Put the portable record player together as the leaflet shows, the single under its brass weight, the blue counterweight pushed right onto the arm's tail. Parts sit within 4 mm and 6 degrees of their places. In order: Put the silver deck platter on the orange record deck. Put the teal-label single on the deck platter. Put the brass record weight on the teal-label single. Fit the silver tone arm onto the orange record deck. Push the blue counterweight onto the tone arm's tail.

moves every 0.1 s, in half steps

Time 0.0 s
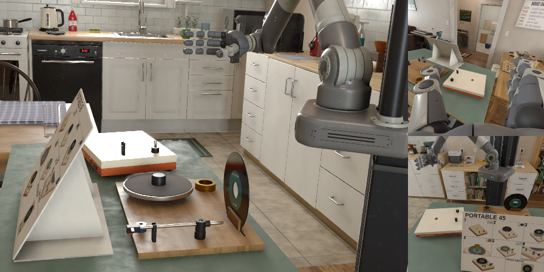C514 R501541712420507440440490579152t500408676i530590678m500590678r470590678e580472681

R502500496
Ri500503499r500503499
Ri500513494r500513494
Ri500520490r500520490
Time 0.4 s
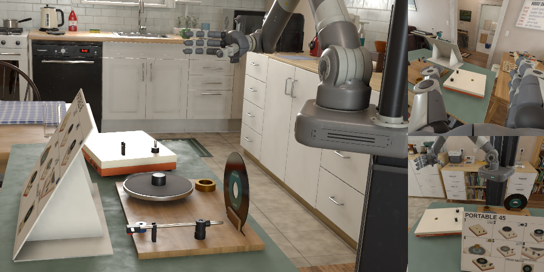C514 R501541711420507440440491579152t500408676i530597675m500590678r470597675e580472681

Ri500528483r500528483
Ri500522485r500522485
Ri500512491r500512491
Ri500506495r500506495
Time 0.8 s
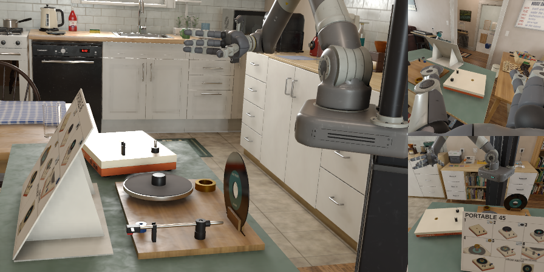C514 R501541711420507440440490579152t500407676i530622659m500590678r470622659e580472680

Ri500503497r500503497
Rt500501500m500499500
R497504480502500498500t500509500i500502498m500491500r500502498
R493508453507498492500t500512500m500488500
R487510423511496489500t500511500m500489500
